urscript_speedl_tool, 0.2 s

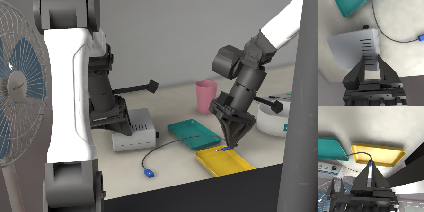R 170 419 753, -44 89 -13, 36 4 -93, 7. L -97 410 841, 11 95 28, 12 27 -96, 38. Camera 1257, -1 38 92, 100 3 0

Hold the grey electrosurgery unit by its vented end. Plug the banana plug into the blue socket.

speedl(in_tool([-0.056, -0.175, -0.101, 0.21, 0.03, 0.12]), a=5) # right
rq_move(255) # right
speedl(in_tool([0.000, 0.000, 0.000, 0.00, 0.00, 0.00]), a=5) # left
rq_move(130) # left
